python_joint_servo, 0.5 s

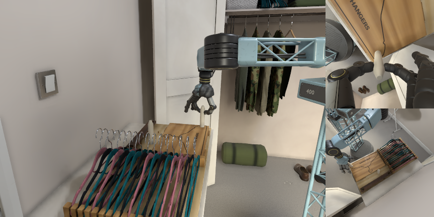R joints 4 88 -79 110 94 76 -54, 414 -525 117, 2 -5 -100, 49 -87 6, 20, tips 0 -25 158, 30 95 176, 0 19 160, -30 95 176. Torso joints 633. Base. Camera 948 653 541, -23 -93 -30, -97 25 -1
arm.servo_j([0.076, 1.530, -1.376, 1.916, 1.637, 1.331, -0.942])
arm.gripper.move(0.020)
arm.move_thumb(0.000, -0.025, 0.158)
arm.move_index(0.030, 0.095, 0.176)
arm.move_middle(0.000, 0.019, 0.160)
arm.move_ring(-0.030, 0.095, 0.176)
torso.move(0.633)
base.move(0.000, 0.000, 0.000)

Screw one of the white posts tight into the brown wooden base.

arm.servo_j([0.074, 1.519, -1.377, 1.899, 1.577, 1.314, -0.118])
arm.gripper.move(0.006)
arm.move_thumb(0.000, -0.015, 0.153)
arm.move_index(0.030, 0.094, 0.176)
arm.move_middle(0.000, 0.002, 0.151)
arm.move_ring(-0.030, 0.094, 0.176)
torso.move(0.629)
